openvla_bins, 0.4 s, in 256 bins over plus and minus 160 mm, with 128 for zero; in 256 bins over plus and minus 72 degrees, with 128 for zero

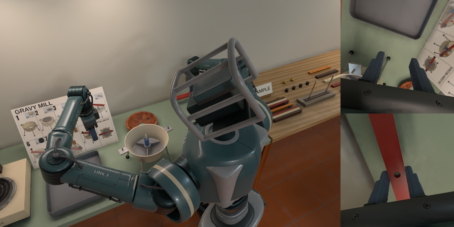R 142 -133 1477, 3 75 66, 40 59 -70, 30. L -328 87 1000, 4 76 65, -51 -55 66, 47. Base. Camera 925, -4 -76 -65

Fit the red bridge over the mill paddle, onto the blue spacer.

106 140 58 128 126 127 46 128 128 128 128 128 128 108 128 128 128
